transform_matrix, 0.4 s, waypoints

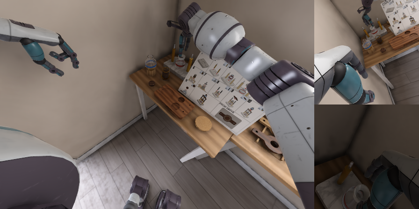R 954 113 151, 0 1 -100, 100 -7 0, 69, tips 21 13 153, 30 103 155, 6 103 155. L 419 479 293, 0 0 -100, -94 35 0, 22, tips 21 -29 154, 22 -87 155, 9 -55 93. Base. Camera 219 25 556, 52 19 -83, 35 -94 0
right matrix: 0.066 0.998 -0.001 0.954 0.998 -0.066 0.011 0.113 0.011 -0.002 -1.000 0.151; gripper: 0.069; thumb: 0.021 0.013 0.153; index: 0.030 0.103 0.155; middle: 0.006 0.103 0.155
left matrix: -0.349 -0.937 0.002 0.419 -0.937 0.349 0.002 0.479 -0.003 -0.001 -1.000 0.293; gripper: 0.022; thumb: 0.021 -0.029 0.154; index: 0.022 -0.087 0.155; middle: 0.009 -0.055 0.093
base: 0.000 0.000 0.000

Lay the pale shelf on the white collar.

right matrix: 0.066 0.998 -0.002 0.950 0.998 -0.066 0.011 0.113 0.011 -0.003 -1.000 0.175; gripper: 0.055; thumb: 0.021 0.022 0.153; index: 0.030 0.095 0.155; middle: 0.006 0.094 0.155
left gripper: 0.021; thumb: 0.022 -0.029 0.154; index: 0.023 -0.086 0.155
